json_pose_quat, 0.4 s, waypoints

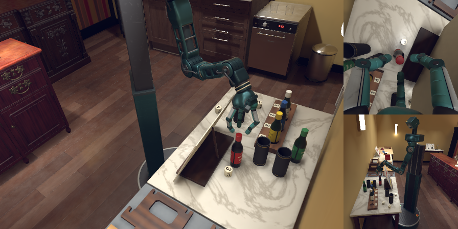R 228 -428 219, -17 -24 -96, -64 76 -7, 49, tips 0 -33 153, 29 16 153, -29 17 153. Base. Camera -140 -1142 946, 10 76 -64, 98 -19 -7
{"arm": {"position": [0.228, -0.428, 0.219], "rotation": [0.121, 0.336, -0.931, 0.083], "gripper": 0.049, "thumb": [0.000, -0.033, 0.153], "index": [0.029, 0.016, 0.153], "middle": [-0.029, 0.017, 0.153]}, "base": [0.000, 0.000, 0.000]}

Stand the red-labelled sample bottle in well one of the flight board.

{"arm": {"position": [0.227, -0.429, 0.205], "rotation": [0.121, 0.330, -0.933, 0.082], "thumb": [0.000, -0.032, 0.153], "index": [0.027, 0.015, 0.153], "middle": [-0.027, 0.016, 0.153]}}
